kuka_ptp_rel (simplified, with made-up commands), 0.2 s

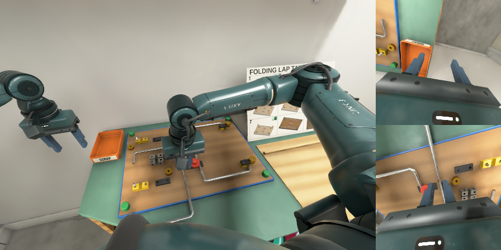R joints 92 36 -98 120 -91 83 -90, 359 -100 69, -1 0 -100, 9 100 0, 23. L joints 100 42 -103 86 98 -84 37, 522 232 110, 0 -1 -100, 9 100 -1, 66. Torso joints 332. Base. Head -19 41. Camera 109 -27 468, 71 -24 -66, -32 -95 0

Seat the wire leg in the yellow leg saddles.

R: PTP_REL {A1 -0.53, A2 -0.25, A3 -0.35, A4 -0.04, A5 -0.70, A6 -0.36, A7 0.28}
